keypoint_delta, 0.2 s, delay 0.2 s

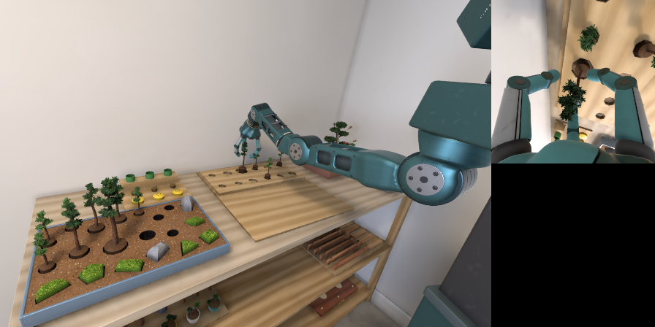R 33 364 1039, -13 97 19, 19 21 -96, 51, tips 0 -33 152, 29 17 152, -29 17 152. Base. Camera 477, 4 37 93, 99 -10 0

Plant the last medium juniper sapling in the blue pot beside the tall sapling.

R500531500505507474495495528t500513500i488493500m512493500 B500500500
